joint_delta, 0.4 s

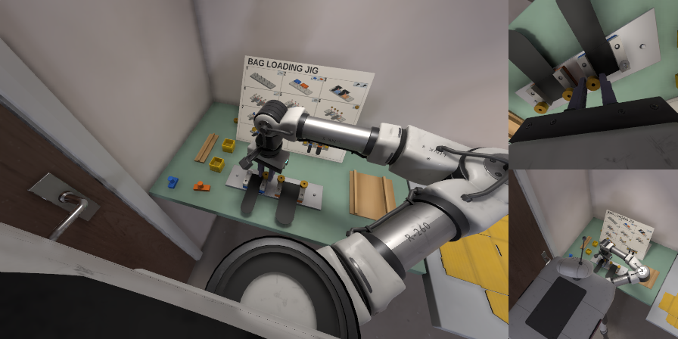R joints 54 100 -89 133 -82 84 95, 581 78 874, 0 0 -100, 29 96 0, 24. Torso joints 588. Base. Camera 240 20 1371, 57 16 -81, 27 -96 0

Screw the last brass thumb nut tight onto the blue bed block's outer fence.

R499499497499497499500515 B500500500
